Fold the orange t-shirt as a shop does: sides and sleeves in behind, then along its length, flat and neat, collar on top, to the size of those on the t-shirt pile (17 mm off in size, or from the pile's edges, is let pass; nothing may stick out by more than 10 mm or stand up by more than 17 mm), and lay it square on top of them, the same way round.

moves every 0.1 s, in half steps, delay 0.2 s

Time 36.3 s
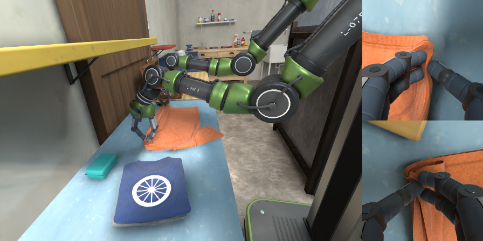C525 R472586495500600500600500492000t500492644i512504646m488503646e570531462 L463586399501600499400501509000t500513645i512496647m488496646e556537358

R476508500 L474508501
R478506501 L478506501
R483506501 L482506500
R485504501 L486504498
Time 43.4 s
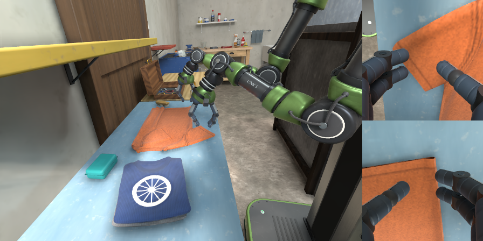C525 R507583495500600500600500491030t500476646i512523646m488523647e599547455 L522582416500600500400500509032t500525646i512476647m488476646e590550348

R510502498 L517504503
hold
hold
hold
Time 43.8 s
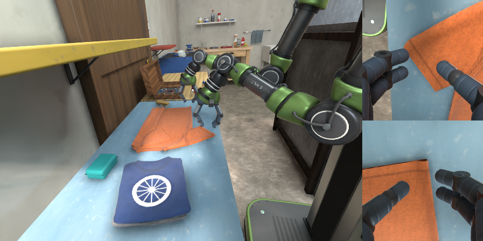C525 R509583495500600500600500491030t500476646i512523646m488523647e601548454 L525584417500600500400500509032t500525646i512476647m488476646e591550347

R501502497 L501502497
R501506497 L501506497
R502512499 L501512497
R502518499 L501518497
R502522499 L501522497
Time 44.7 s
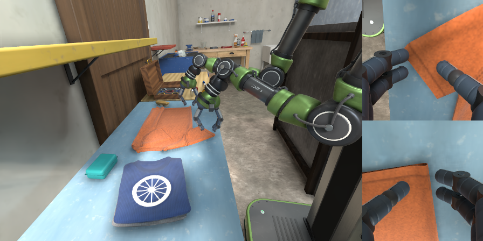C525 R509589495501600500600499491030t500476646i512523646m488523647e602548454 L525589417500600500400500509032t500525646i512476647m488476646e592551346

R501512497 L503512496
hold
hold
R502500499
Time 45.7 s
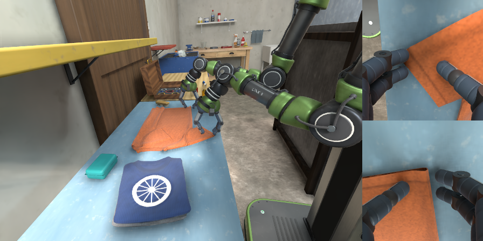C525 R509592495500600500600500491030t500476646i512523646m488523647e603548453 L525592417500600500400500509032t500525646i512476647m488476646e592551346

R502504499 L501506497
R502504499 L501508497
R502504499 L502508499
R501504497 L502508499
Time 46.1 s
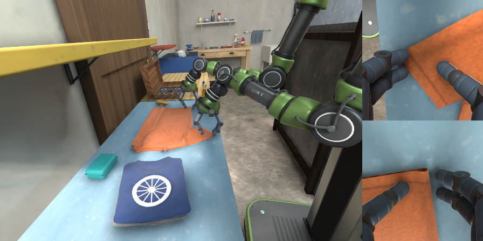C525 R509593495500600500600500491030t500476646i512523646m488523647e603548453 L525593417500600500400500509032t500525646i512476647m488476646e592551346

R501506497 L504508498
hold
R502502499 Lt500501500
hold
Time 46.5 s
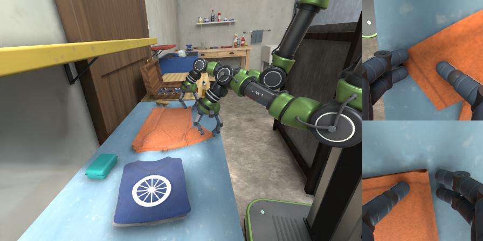C525 R509594495499600500600501491030t500476645i512523646m488523647e603548453 L525594417499600500400499509031t500525645i512476646m488476646e593551346

hold
R500502500t500505500i500496500m500495500 L501506497t500496500i500505500m500505500
R497502499 L499506498
R496502500i500496500m500495500 L495506498
R496502500t500505500i500496500m500495500 L495506498t500496500i500504500m500505500
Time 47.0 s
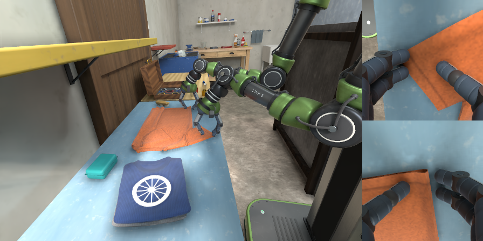C525 R509594495499600500600501491024t500479645i512520646m488520647e603548453 L525594417499600500400499509027t500523645i512479646m488479646e592551346

R496502500i500496500m500495500 L495506498i500504500m500505500
R495502498t500504500i500496500m500495500 L496504497t500497501i500504500
R495504498t500504500i500496500m500495500 L495504498t500497501i500504500m500505500
R495504498t500504500i500496500m500495500 L495506498t500497501i500504500m500505500
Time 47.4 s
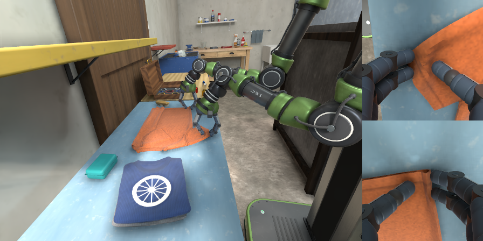C525 R507594495499600500600501491015t500484645i512516646m488515647e601548454 L524594417500600500400500509017t500518645i512484646m488484646e592551346

R496504500t500504500i500496500m500495500 L495506498t500496500i500504500m500505500
R496504500t500504500i500496500m500495500 L495506498t500496500i500504500m500505500
R496504500t500504500i500495500m500495500 L495506498t500497501i500504500m500505500
R496504500t500504500i500495500m500495500 L495506498t500497501i500504500m500505500
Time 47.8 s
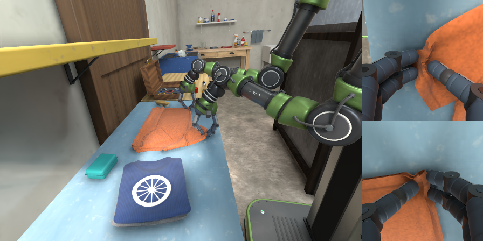C525 R506594495500600500600500491006t500488645i512512646m488511647e600548454 L522594417500600501400500509007t500513645i512488646m488489647e591551347

R496504500t500504500i500495500m500494500 L497506499t500497501i500504500m500505500
Rt500504500i500495500m500494500 Lt500497501i500504500m500505500
Rt500504500i500495500m500494499 Lt500496501i500504501m500506500
Rt500505500i500494500m500493499 Lt500501500i500505500m500507499
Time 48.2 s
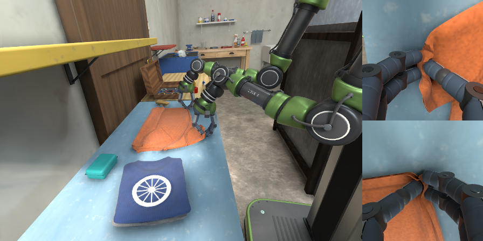C525 R505594495500600500600500491000t500491645i512507647m488507647e600547455 L521594417500600501400499509000t500509645i512492647m488493647e591550347

R502504499t500501500i500493499 Li500506500
Rt500510496i500491496m500490496 Li500507499
Rt500519490i500484492m500483492 Lt500490496i500507496m500509495
Rt500526485i500479488m500478488 Lt500481492i500512493m500515492
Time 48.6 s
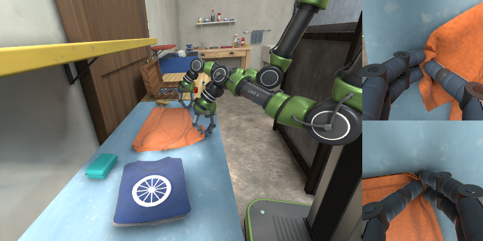C525 R505593495500600500600500491000t500491647i512505648m488506648e600547455 L521593417500600501400500509000t500511645i512496647m488496648e591550347

Ri500480489 Lt500475487i500516490m500520489
R502504499m500479489
hold
hold
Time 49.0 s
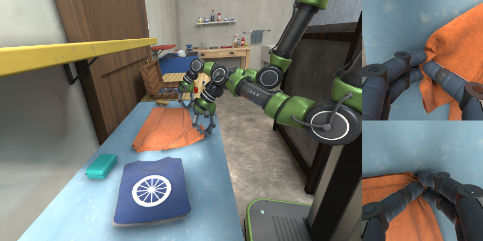C525 R505594495500600500600500491000t500493646i512504647m488505647e599547455 L521594417500600501400500509000t500509645i512496646m488496647e591550347

R502504499500498500500 L503504496
R502502499 L503502496497500499500
L503498496
R502500499 L501494497
R502498499 L499486498
R502494499 L497480499
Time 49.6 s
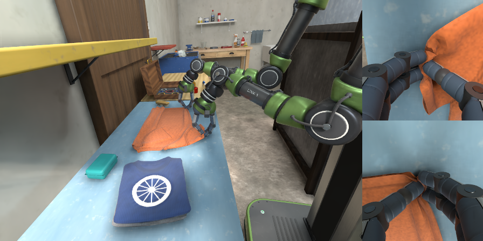C525 R505594495500600500600500492000t500493646i512504647m488505647e600547455 L521593417500600499400500509000t500509645i512496646m488496647e590550348

R502492499 L496474500
R499490498 L493470499
R497488499 L487466500
R495486498 L482464500
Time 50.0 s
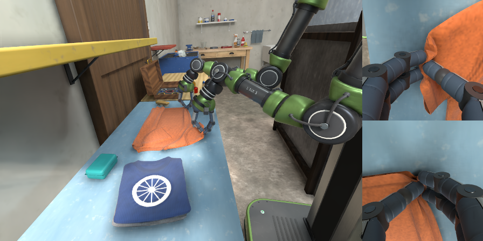C525 R505593495500600500600500492000t500493646i512504647m488505647e599547455 L520589417500600499400500509000t500509645i512496646m488496647e590550349

R493486499 L478464499
R491486500 L474464501
R491486500 L470466501
R491486500 L465466501
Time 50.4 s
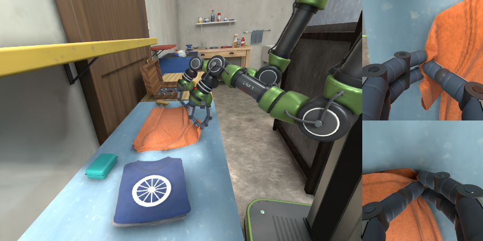C525 R504591495500600500600500492000t500493646i512504647m488505647e598547455 L516583417500600499400500509000t500509645i512496646m488496647e587549351

R488486499 L461468501
R488488499 L459472502
R487488500 L456476501
R487488500 L454478502
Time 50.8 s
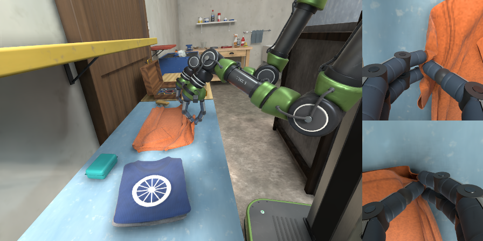C525 R501588495500600500600500492000t500493646i512504647m488505647e596546456 L509578418500600499400500509000t500509645i512496646m488496647e582548355

R485488501 L452480501
R485490501 L451482503
R487492500 L454486502
R488492499 L456488501
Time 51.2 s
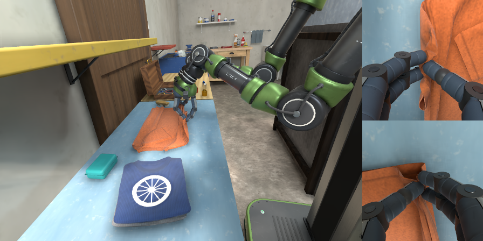C525 R499587496500600500600500492000t500493645i512504647m488505647e593545457 L501575418500600499400500509000t500509645i512496646m488496647e576545359

R488494499 L461492501
R490494498 L465494501
R493496499 L473496499
R495496498 L479498499
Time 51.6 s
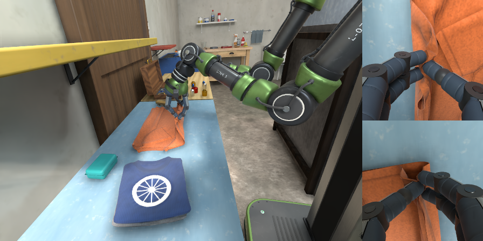C525 R496586496500600500600500492000t500493645i512504647m488505647e591544458 L493573419500600499400500509000t500509645i512496646m488496647e571543361

R497498499 L487500500
R497498499 L491500500
hold
hold
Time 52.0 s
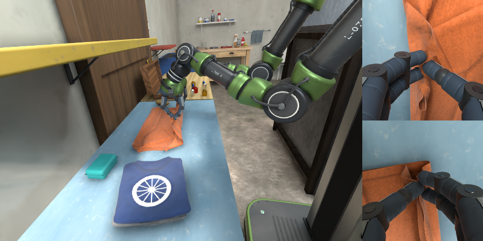C525 R495586496500600500600500492000t500493645i512504647m488505647e591544458 L490573419500600499400500509000t500509645i512496646m488496647e569542362

L501498497
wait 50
R501494497 L499494498502500499500
R501492497 L496492497
R498492496 L490492498
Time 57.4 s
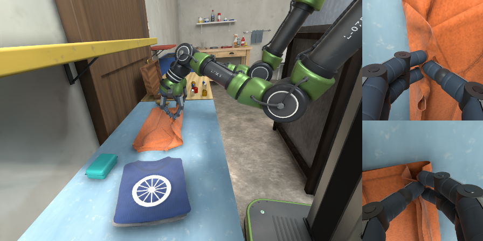C525 R495586496500600500600500492000t500493645i512504647m488505647e591544458 L490573419500600499400500509000t500509645i512496646m488496647e569542362

R496494497 L484496499
R493496499 L478500499
R491496500 L473502499
R489498501 L467504500
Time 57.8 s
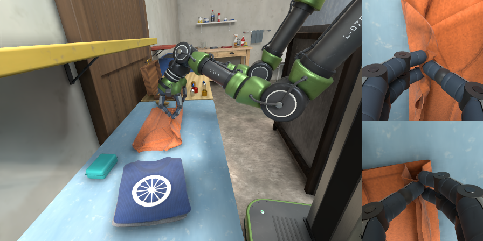C525 R495585496500600500600500492000t500493645i512504647m488505647e590543458 L488572419501600500400501509000t500509645i512496646m488496647e567541363

R489498501 L461508501
R488500499 L461510501501500502500
R490500498 L461512501
R490500498 L463516502
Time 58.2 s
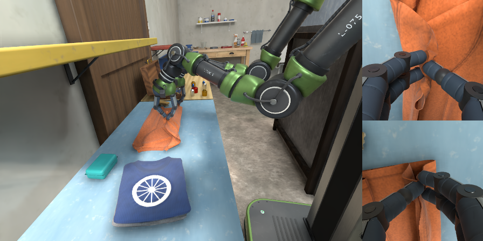C525 R493585496500600500600500492000t500493645i512504647m488505647e588542459 L482574420501600500400501509000t500509645i512496646m488496647e563538365

R491502500500500500500 L465518501
R491502500 L469522499
R491504500 L471524500
R493504499 L476524500
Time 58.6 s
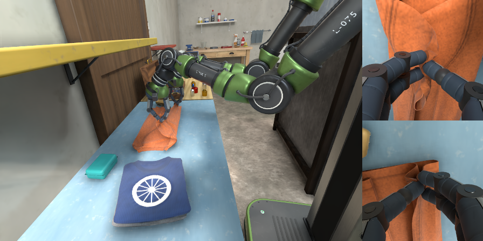C525 R491586496500600500600500492000t500493645i512504647m488505647e586541459 L475577420500600500400500509000t500509645i512496646m488496647e559536366

R495506498 L478526499
R495506498 L482528500
R496506497 L486528498
R497506499 L490526498
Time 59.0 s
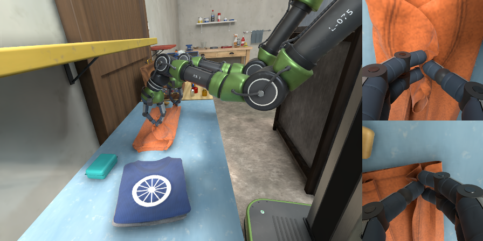C525 R489587496500600500600500492000t500493645i512504647m488505647e585541460 L470581421500600500400500509000t500509645i512496646m488496647e556534367

L495524498
R500504500 L497520499
L499516498
R501502497 L501510497
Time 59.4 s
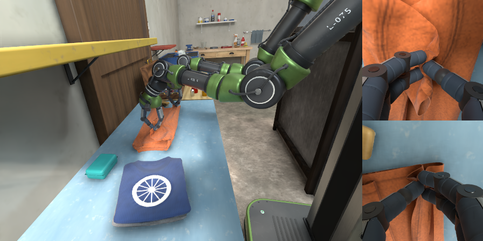C525 R488588496500600500600500492000t500493645i512504647m488505647e585541460 L468586421500600500400500509000t500509645i512496646m488496647e555533367

hold
hold
L502500499
hold
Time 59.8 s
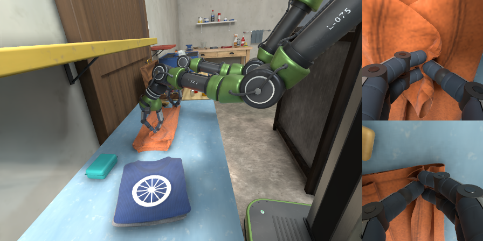C525 R488589496500600500600500492000t500493645i512504647m488505647e585541460 L468588421500600500400500509000t500509645i512496646m488496647e555533367

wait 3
L503498496
R504498498 L507498497
L509500496
R504500498 L512500497
R504500498 L512500497
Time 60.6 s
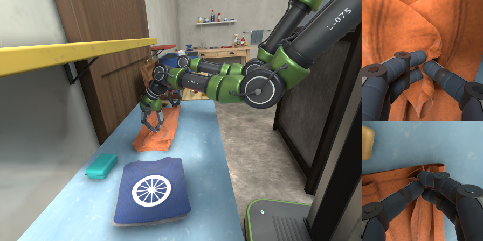C525 R488589496500600500600500492000t500493645i512504647m488505647e585541460 L468588421500600500400500509000t500509645i512496646m488496647e556534367

R504500500 L513500499
R506500499 L512500497
L512500497
L512500497
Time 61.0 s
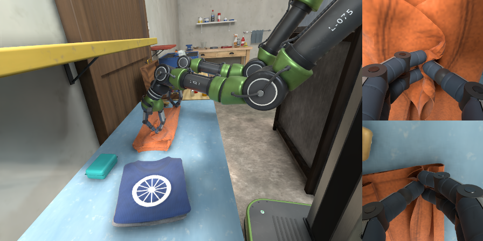C525 R489589497500600500600500492000t500493645i512504647m488505647e585541460 L470589421500600500400500509000t500509645i512496646m488496647e557535367

L510500498
hold
hold
hold
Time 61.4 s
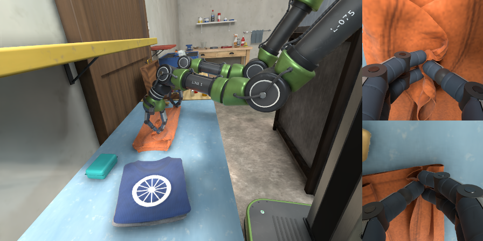C525 R489589497500600500600500492000t500493645i512504647m488505647e586541459 L472589420500600500400500509000t500509645i512496646m488496647e559536366

hold
Rt500523486i500482490m500480489 Lm500520489
R499498498t500514491i500491494m500489493 L499498498t500486492i500508494m500511493
R497498499t500496498i500507499m500506498 L495498498t500503499i500493499m500494498
R495498498t500485500i500519500m500517499 L493498499t500515501i500482500m500483499
R493496499t500481501i500521500m500520500 L488498499t500518502i500480501m500481500
R490496498t500484502i500517501m500516501 L487496500t500515501m500484500
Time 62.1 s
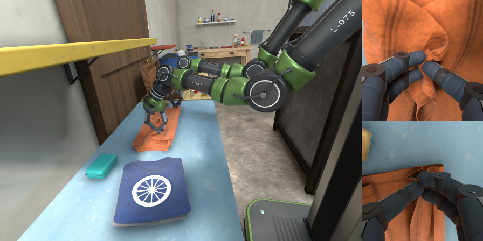C525 R489589497500600500600500492000t500492644i512506646m488507646e585541460 L471589420500600500400500509000t500509644i512493645m488493646e558535366

R488496499t500493501i500507501m500507501 L484496499t500506500i500493500m500492500
R488496499 L484496499i500499500m500498500
R488496499 L482496500
R488496499i500499500 L484498499
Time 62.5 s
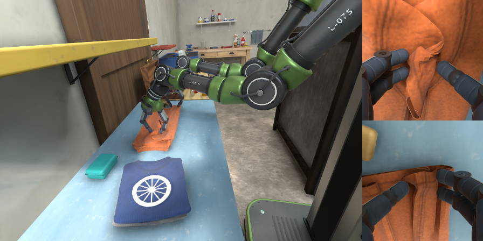C525 R487589497500600500600500492033t500475646i512525647m488524647e583540460 L469589421500600500400500509033t500526645i512475646m488476646e556533367

R489496501 L485496501
R489496501 L485496501
R491496500 L487496500
R493498499 L488498499
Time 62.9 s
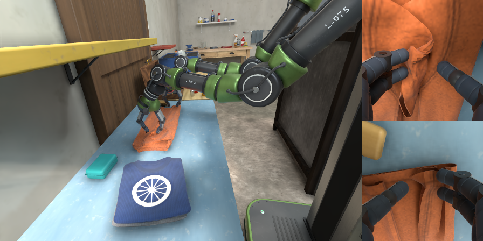C525 R485589497500600500600500492032t500475646i512524647m488524647e581539461 L466589421500600500400500509032t500526645i512476646m488476646e553531368

R495498498 L493498499
L496496500
R499494498 L499496498
R501492497 L501492497
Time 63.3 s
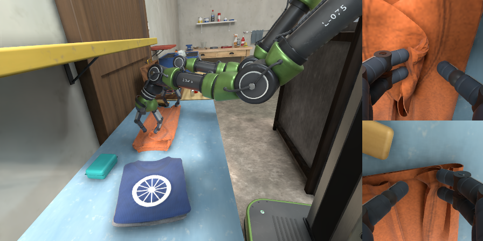C525 R483589497500600500600500492032t500475646i512524647m488524647e580538461 L463588421500600500400500509032t500526645i512476646m488476646e552530369

R502486499 L501488497
R502480499 L501482497
R504474498 L504476498
R504468498 L505468497
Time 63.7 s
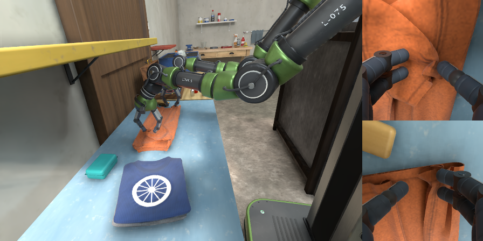C525 R483588497500600500600500492032t500475646i512524647m488524647e580538461 L463587421500600500400500509032t500526645i512476646m488476646e551530369

R507464497 L508466498
R510462498 L510462498
R514464496 L514464498
R518466496 L518464496
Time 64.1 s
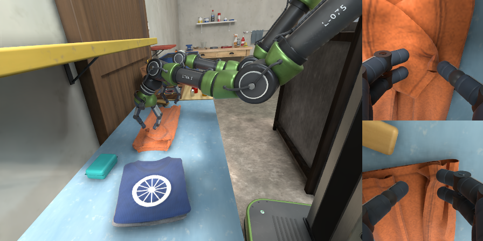C525 R483582497500600500600500492032t500475646i512524647m488524647e580538461 L464582421500600500400500509032t500526645i512476646m488476646e552530369

R520470495 L519470498
R519474498 L518474496
R516482497 L516482497
R512488497 L512488497
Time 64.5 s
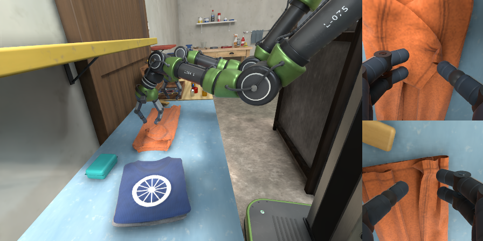C525 R486577497500600500600500492032t500475646i512524647m488524647e582539461 L466576421500600500400500509032t500526645i512476646m488476646e554532368

R507492497
hold
hold
hold
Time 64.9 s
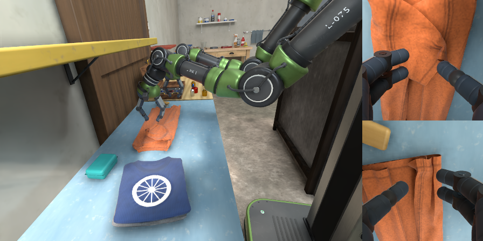C525 R488575497500600500600500492032t500475646i512524647m488524647e583539461 L468575421500600500400500509032t500526645i512476646m488476646e555532368

L505500497
L510502498502496499500
L516508497505492497500
L521510497509488496500
L526514499514484496500
